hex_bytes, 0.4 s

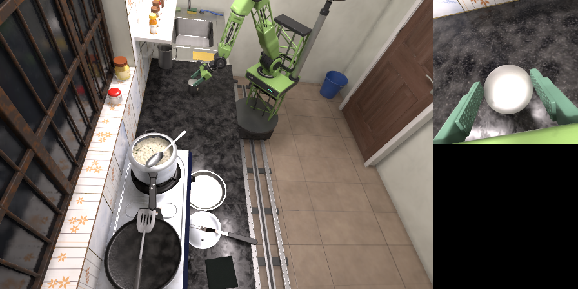R -18 1152 1414, -69 71 -12, -17 0 98, 76. Base. Camera 1248, 10 79 60, 99 -13 0

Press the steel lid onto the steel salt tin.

7BA7FD845800800800660800800800
